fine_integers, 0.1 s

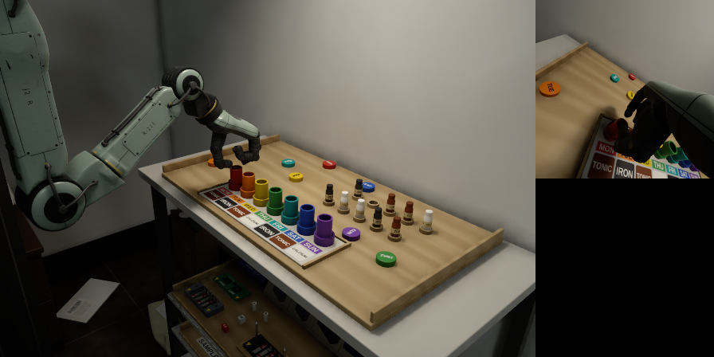R 400 290 77, 2 3 -100, 88 48 3, 11, tips 22 35 129, 24 78 131, 8 52 89, -14 48 79. Base. Camera 485 -733 528, -1 90 -43, 100 1 0
40011,29044,7743,-16031,-27002,-529,1090,2192,3508,12881,2364,7805,13106,829,5210,8899,-1355,4849,7920,0,0,0

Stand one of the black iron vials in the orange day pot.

40885,28692,8620,-16146,-27197,-652,1110,2233,3469,12891,2366,7813,13102,830,5213,8912,-1353,4848,7890,20,0,5
